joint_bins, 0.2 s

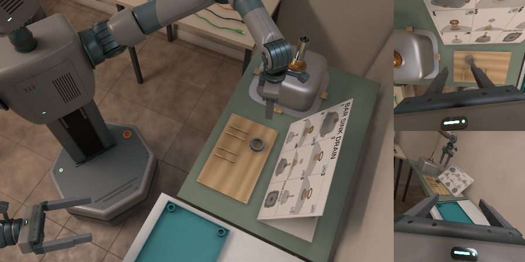R joints 34 40 -19 125 -88 52 -45, 564 -85 244, 33 93 -14, 88 -25 41, 128. L joints -35 111 37 93 -79 88 56, 538 598 203, 5 8 -100, 65 -76 -3, 72. Torso joints 606. Base. Camera 968 46 1194, -43 25 -87, 54 84 -2

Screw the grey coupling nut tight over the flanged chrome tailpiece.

128 128 128 128 128 128 128 255 108 134 128 128 135 111 125 143 128 128 128 128
